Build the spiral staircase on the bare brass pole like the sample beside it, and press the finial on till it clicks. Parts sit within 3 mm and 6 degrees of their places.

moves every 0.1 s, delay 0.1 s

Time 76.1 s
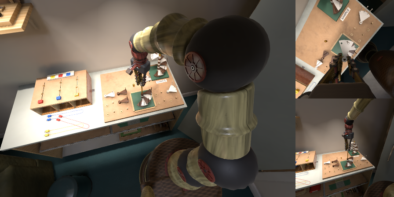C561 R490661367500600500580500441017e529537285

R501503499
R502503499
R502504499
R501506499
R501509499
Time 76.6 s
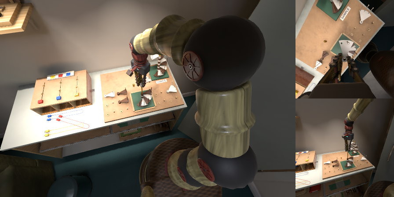C561 R490664367500600500580500441017e528538286

R501520499
R502531499
R501537499
R501535499
R501525499
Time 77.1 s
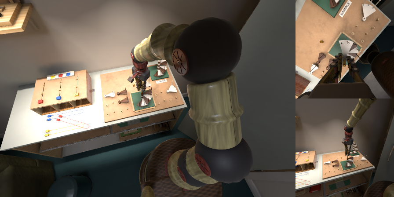C561 R490680366500600500580500441017e524543294

R502513499
R502504499
hold
hold
R501499499500501500500
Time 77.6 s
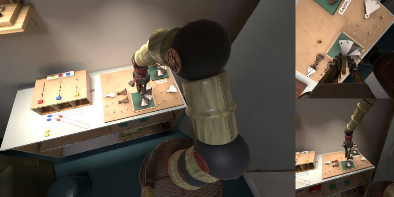C561 R490684366500600500580500441017e524544296

hold
R501500499
R501501499
R501501499
R501501500500500500513
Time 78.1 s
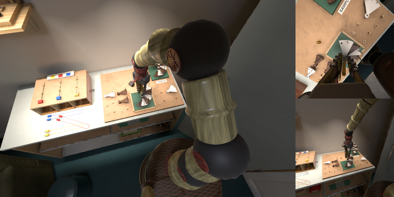C561 R490685366500600500580500440017e523545296

hold
hold
R501498499
hold
hold
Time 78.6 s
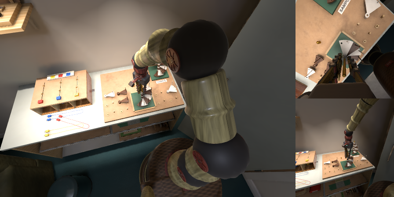C561 R490686367500600500580500440027e523545296

hold
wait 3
R501493499500500500504
R501487499
R499483496500501501500
R496483491500503501500
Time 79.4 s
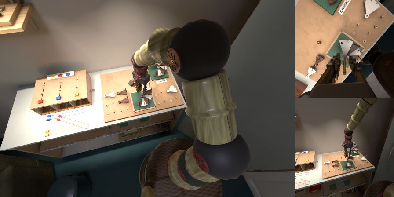C561 R490683366500600500580500440031e524543294

R487488480500507500500
R477495469500510500500
R466499464500513500500
R460498468499516500500
R456498481499517500500
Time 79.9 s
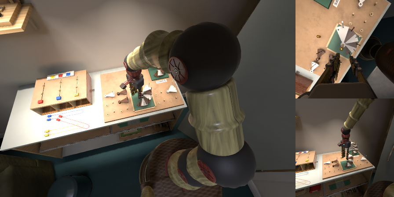C561 R477679354500600501568501427034e520541287

R454499497499517501500
R453503512499517501500
R455507522499515501500
R464517522500512501500
R476525517500508501500
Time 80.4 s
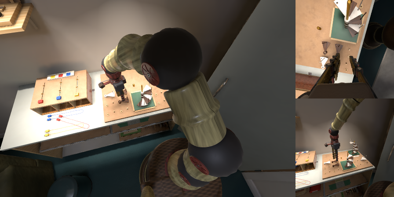C561 R454681356501600500544499410034e507549295

R489523508501504501500
R497514503
R501505500
R502500500500500501500
hold
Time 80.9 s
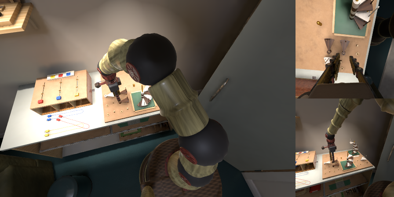C561 R449691360501600500539500408034e503553300

hold
hold
hold
hold
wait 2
R501501500
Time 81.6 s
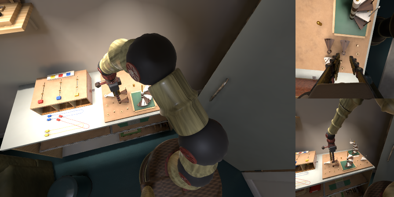C561 R449691360500600500539500408034e503553300

R500505500
R500513500
R500521500
R501528500
R501529500
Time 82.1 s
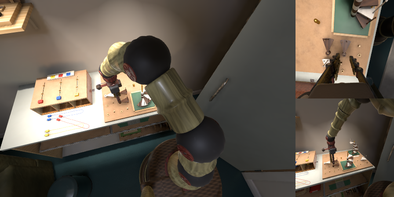C561 R448700361501600500539500408034e499558304

R501524499
R501517499501500501500
R501510499
R502505499
R501501500
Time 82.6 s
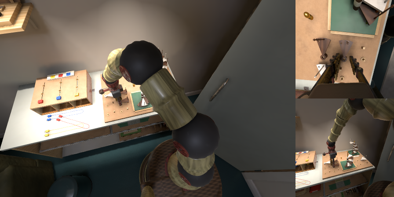C561 R448709360500600500539500408034e497563307

hold
hold
R501498499500500500466
hold
hold
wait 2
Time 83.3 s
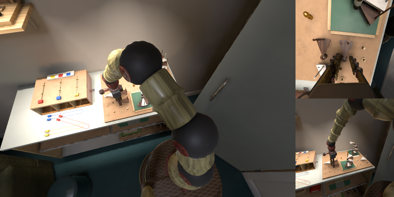C561 R448709360500600500539500408027e496563307

hold
hold
hold
hold
hold
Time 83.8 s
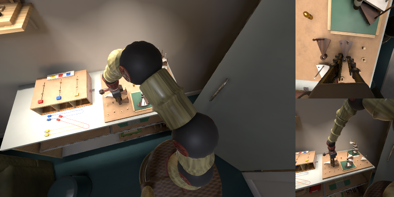C561 R448709360500600500539500408017e496563307

hold
hold
R501496499
R501494499
R501487499
R501479499
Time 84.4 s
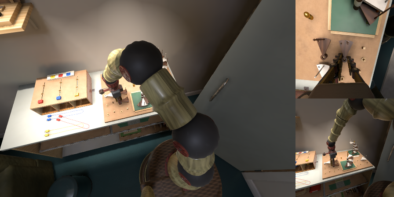C561 R448708360500600500539500408017e497562306

R503468499500499500500
R507460499500497500500
R513454501500492500500
R521452502500486500500
R532451504499478500500
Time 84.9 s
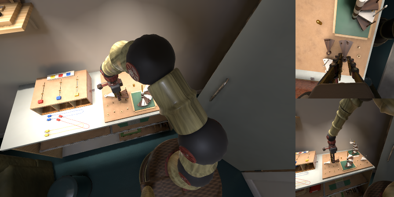C561 R452690361499600501547501411017e506551298

R540451505500472499500
R546451505500469499500
R548451505500467499500
R548452506500467499500
R547456505500468498500
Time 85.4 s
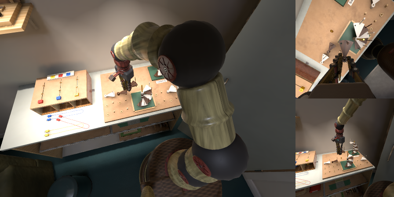C561 R473664364498600501585502447017e524539287

R541464505500472498500
R533472504500477499500
R522484502500484499500
R513493501500491499500
R507501500500496499500
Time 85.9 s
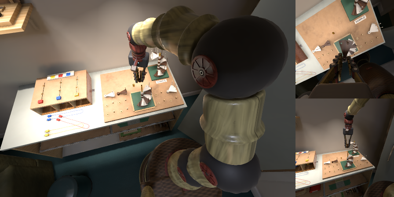C561 R489650366498600500599502485017e530535281

R503503500
R502502499
R502500499500500500500
hold
hold
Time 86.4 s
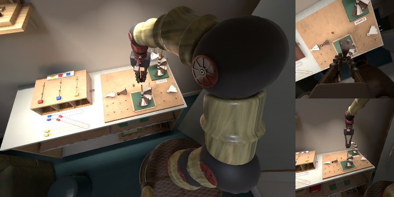C561 R490652366499600500599501488017e531535281

hold
R501498499
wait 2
R501501499
R501504499
R501510500
R501513500
R502514500
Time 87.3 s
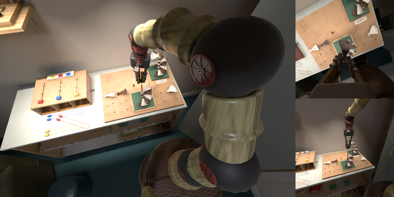C561 R490655367499600500599501488017e530536283

R502512499
R501509499
R501505499
R501503499
R501503499
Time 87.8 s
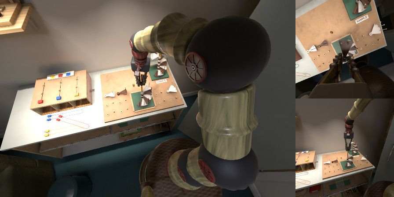C561 R490661367499600500599501488017e529537285

R501503499
R502503499
R502503499
R502503499
R501505499
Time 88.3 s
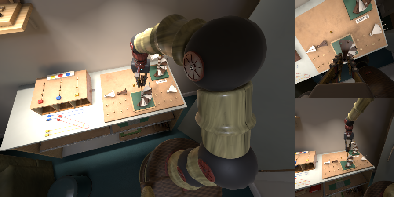C561 R490663367499600500599501488017e528538286

R501508499
R501516499
R501524499
R501528499
R502528499
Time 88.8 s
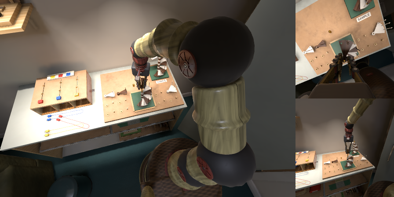C561 R490674367499600500599501488017e526541291

R502520499
R501510499501500500500
R501502498
hold
hold
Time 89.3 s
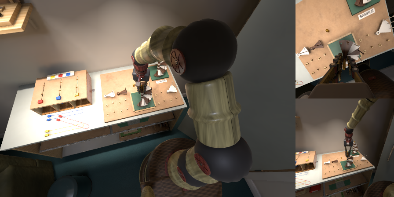C561 R490680366499600500599501487017e525543293

R501499499
R501500499500501500500
R501501499
R501502499
Re496500509
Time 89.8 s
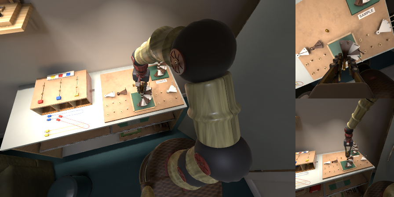C561 R490681366500600500599500487017e524543294

R501501499500500500513
hold
hold
hold
hold
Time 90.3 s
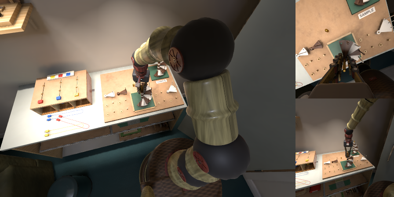C561 R490682366500600500599500487019e524543295

hold
hold
hold
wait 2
R502496500500500501504
R502492500
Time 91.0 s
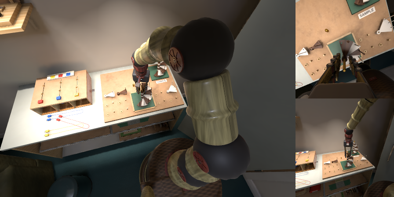C561 R490682366499600500599501487030e524543295

R501482499500500500500
R501473498
R500463499
R499459499500501500500
R493461500500504500500
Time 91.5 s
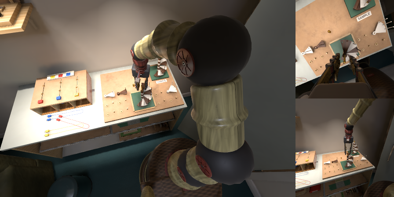C561 R489667367499600501599501486034e527538288

R484470501499507500500
R471481503499512500500
R461491503499517500500
R454496503500520500500
R451498503500522501500
